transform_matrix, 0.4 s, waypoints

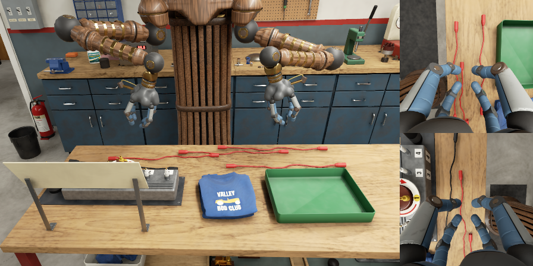R 546 -277 195, 0 -36 -93, -70 67 -26, 41, tips 0 -30 179, 30 0 179, 0 30 179, -30 0 179. L 542 379 197, 8 32 -94, 69 66 28, 42, tips 0 31 179, 31 0 179, 0 -31 179, -31 0 179. Base. Camera 1666 50 787, -86 -4 -51, -3 100 -3
right matrix: -0.715 -0.699 -0.002 0.546 -0.651 0.668 -0.361 -0.277 0.253 -0.257 -0.933 0.195; gripper: 0.041; thumb: 0.000 -0.030 0.179; index: 0.030 0.000 0.179; middle: 0.000 0.030 0.179; ring: -0.030 0.000 0.179
left matrix: -0.715 0.695 0.078 0.542 0.678 0.661 0.322 0.379 0.172 0.283 -0.944 0.197; gripper: 0.042; thumb: 0.000 0.031 0.179; index: 0.031 0.000 0.179; middle: 0.000 -0.031 0.179; ring: -0.031 0.000 0.179
base: 0.000 0.000 0.000

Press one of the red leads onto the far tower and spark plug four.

right matrix: -0.715 -0.699 -0.001 0.546 -0.651 0.668 -0.360 -0.278 0.253 -0.257 -0.933 0.195; gripper: 0.042; index: 0.031 0.000 0.178; middle: 0.000 0.031 0.178; ring: -0.031 0.000 0.178
left matrix: -0.699 0.715 0.007 0.526 0.669 0.651 0.358 0.373 0.252 0.255 -0.934 0.195
